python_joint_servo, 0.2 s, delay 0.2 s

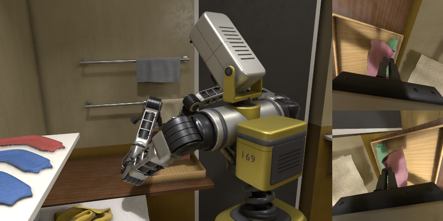R joints 102 21 -99 113 65 -92 21, 465 -59 201, 56 -16 -82, -77 27 -58, 5. L joints 47 14 -30 110 26 -108 -68, 522 99 202, 56 -14 -82, 77 -28 58, 8. Torso joints 431. Base. Camera -470 558 571, 85 -47 -23, -49 -87 -3
right.servo_j([1.788, 0.366, -1.736, 1.964, 1.137, -1.603, 0.362])
right.gripper.move(0.005)
left.servo_j([0.815, 0.237, -0.527, 1.924, 0.456, -1.889, -1.188])
left.gripper.move(0.008)
torso.move(0.431)
base.move(0.000, 0.000, 0.000)

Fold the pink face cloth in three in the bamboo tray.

right.servo_j([1.764, 0.360, -1.773, 1.970, 1.102, -1.572, 0.396])
right.gripper.move(0.006)
left.servo_j([0.779, 0.253, -0.533, 1.934, 0.446, -1.858, -1.190])
left.gripper.move(0.004)
torso.move(0.433)
